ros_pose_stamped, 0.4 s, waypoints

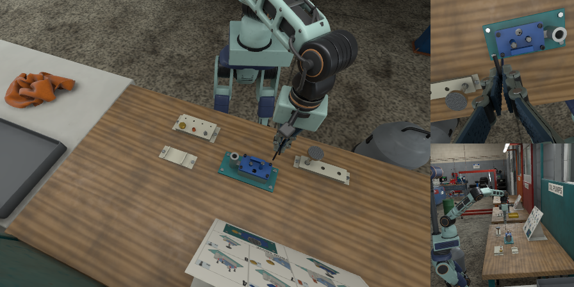R 582 33 181, 0 0 -100, -27 -96 -1, 4. Base. Camera 888 -139 681, -52 -1 -85, -4 100 1
pose: {position: {x: 0.5821, y: 0.0330, z: 0.1814}, orientation: {x: -0.991, y: 0.136, z: -0.002, w: 0.003}}
gripper: {position: 0.0038}
base: {forward: 0.0000, left: 0.0000, turn_left: 0.000}

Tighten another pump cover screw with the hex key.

pose: {position: {x: 0.5824, y: 0.0324, z: 0.1707}, orientation: {x: -0.971, y: 0.241, z: -0.002, w: 0.002}}
gripper: {position: 0.0000}
